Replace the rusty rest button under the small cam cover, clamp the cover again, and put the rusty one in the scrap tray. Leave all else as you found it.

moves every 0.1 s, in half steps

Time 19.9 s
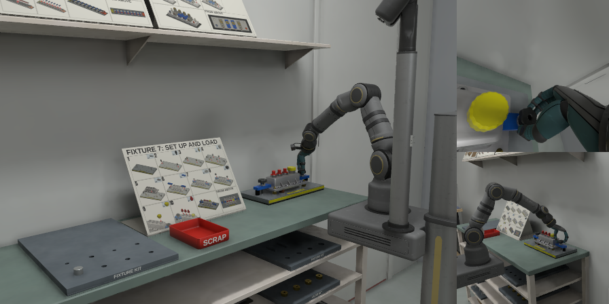C509 R582597707500600500487500599029t514518604i518560605m503559605e624511624

R502502499500416500500t500521494i499486496
R503502501500414500500e601524545
R503502501498414501500
R503500501498414501500t499520494
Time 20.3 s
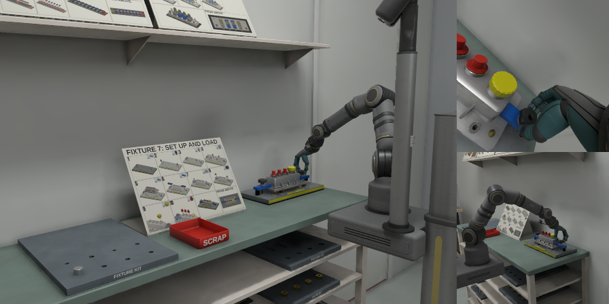C509 R582597707501600500438501578029t514518604i518561605m503559605e640514630

R501500502499414503500
R501500502499414503500
R503500503499416503500
R503500503499416503500
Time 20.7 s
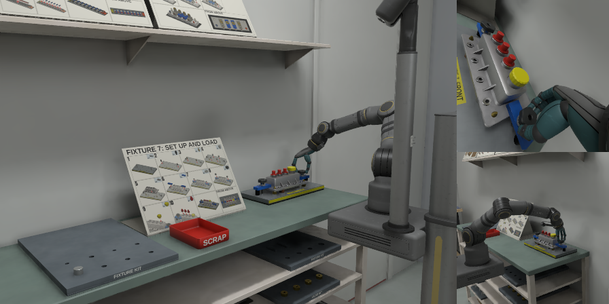C509 R582596707500600500406500534029t513518604i518560605m503559605e656529641

R502500504499414503500
R502500504498414501500
R502500504500414500500
R501500502502416499500
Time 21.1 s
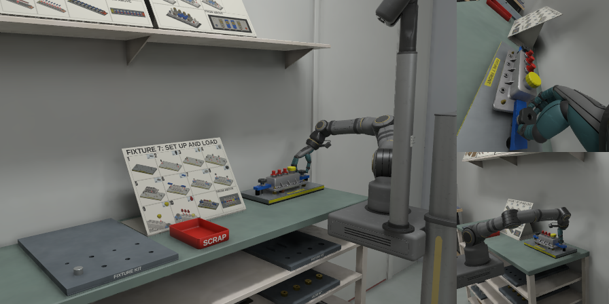C509 R582596707500600500402500480029t514518604i518561605m503559605e653544651

R503500501508420503500t497520494i499485496
R503500501517426508500
R503500501518440512500
R503500501516454511500
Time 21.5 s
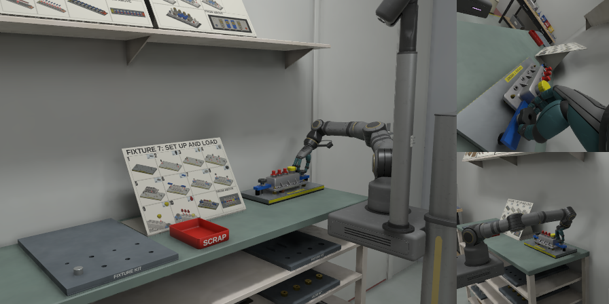C509 R583596707493599508420499440029t514518604i518561605m503559606e645550655

R501500502510474507500
Rt497520495m501491497
hold
hold
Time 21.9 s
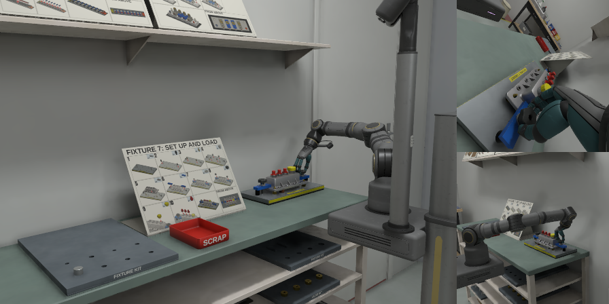C509 R583596707490599510425500434029t513518604i518561605m503560606e645551655

Rt498510498i500492499m501495499
R499498503t500500499i500500501m499500500
Rt500499500i500501500m500501500
R500498504499504498500t500498500i499501500m499501500
